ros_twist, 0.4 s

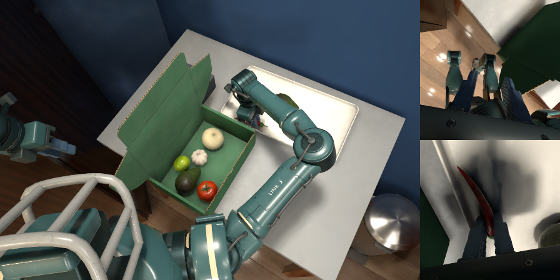R 475 -395 18, -11 -17 -98, 82 -57 0, 12. L 312 104 334, 9 -28 -95, -8 -96 28, 36. Base. Camera -13 -271 946, 43 4 -90, -12 -99 -10

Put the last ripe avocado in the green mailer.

right_twist: {linear: {x: 0.000, y: 0.000, z: 0.057}, angular: {x: 0.00, y: 0.00, z: 0.00}}
right_gripper: {position: 0.010}
left_twist: {linear: {x: 0.000, y: 0.000, z: 0.000}, angular: {x: 0.00, y: 0.00, z: 0.00}}
left_gripper: {position: 0.036}
cmd_vel: {linear: {x: 0.000, y: 0.000}, angular: {z: 0.000}}
